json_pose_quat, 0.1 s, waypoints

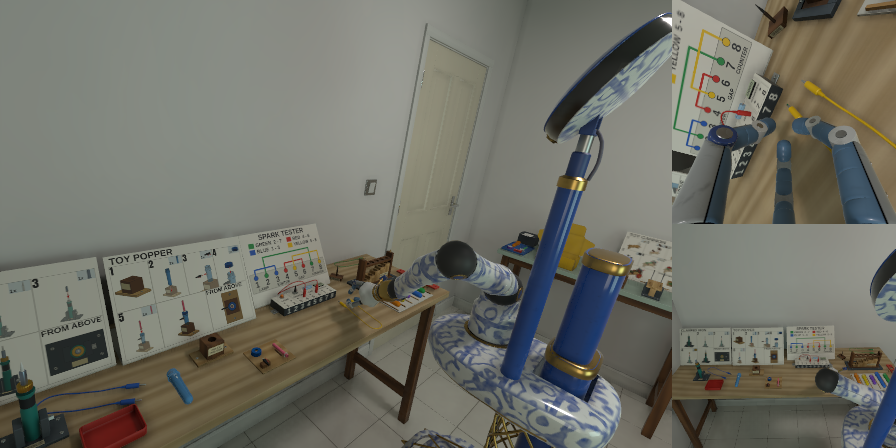R 522 165 66, 83 -10 -55, -54 7 -84, 23, tips 0 -19 146, 17 10 146, -17 10 146. Base. Camera -237 1106 711, 66 -69 -29, -69 -71 13
{"arm": {"position": [0.522, 0.165, 0.066], "rotation": [0.317, -0.583, 0.659, -0.354], "gripper": 0.023, "thumb": [0.000, -0.019, 0.146], "index": [0.017, 0.010, 0.146], "middle": [-0.017, 0.010, 0.146]}, "base": [0.000, 0.000, 0.000]}

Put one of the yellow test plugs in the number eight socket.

{"arm": {"position": [0.525, 0.164, 0.059], "rotation": [0.316, -0.582, 0.660, -0.354], "thumb": [0.000, -0.020, 0.147]}}
